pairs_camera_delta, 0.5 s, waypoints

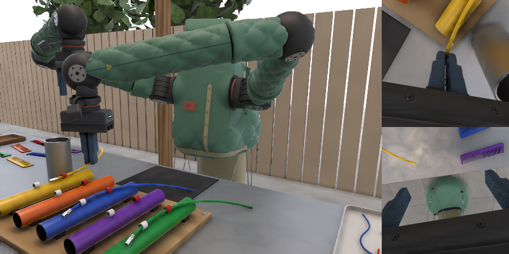R -346 -105 882, 0 98 20, -88 -9 46, 110. L -244 78 710, 1 97 24, -99 -3 15, 4. Camera 1127, 0 -98 -20

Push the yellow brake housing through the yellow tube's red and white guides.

R: position x=+0 y=+0 z=+0 | L: position x=-4 y=+1 z=-11 rotation rx=+1.0 ry=+1.4 rz=+0.3 grip=-4
